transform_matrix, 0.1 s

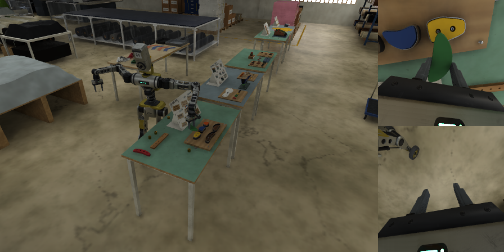R 130 -561 225, 1 0 -100, 76 -65 1, 60. L 290 574 101, 0 0 -100, 87 -50 0, 46. Base. Camera 2057 1152 1313, -79 -27 -54, -33 94 1
right matrix: 0.647 0.762 0.007 0.130 0.763 -0.647 0.000 -0.561 0.004 0.005 -1.000 0.225; gripper: 0.060
left matrix: 0.500 0.866 -0.002 0.290 0.866 -0.500 0.001 0.574 -0.001 -0.002 -1.000 0.101; gripper: 0.046
base: 0.000 0.000 0.000

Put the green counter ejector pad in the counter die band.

right matrix: 0.647 0.762 0.007 0.130 0.762 -0.647 -0.001 -0.561 0.004 0.006 -1.000 0.224
left matrix: 0.719 0.695 0.003 0.247 0.695 -0.719 0.001 0.625 0.003 0.001 -1.000 0.097; gripper: 0.040
